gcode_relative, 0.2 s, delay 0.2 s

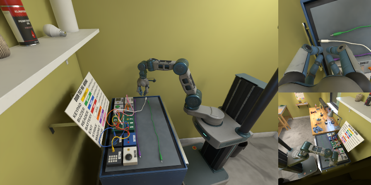R 522 -358 1035, 0 0 -100, 92 39 0, 20, tips 0 -19 157, 20 0 157, 0 19 158, -20 0 158. Base. Camera 771 561 1676, -19 -81 -55, -97 23 -1

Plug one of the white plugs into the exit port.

G91 G1 X-8.8 Y4.6 Z-11.1 A0.0 B0.0 C0.0 S25.6
M100 (thumb) 0.0 -3.4 0.7
M100 (index) 2.6 0.0 -0.2
M100 (middle) 0.0 2.6 -0.2
M100 (ring) -2.0 0.0 0.3
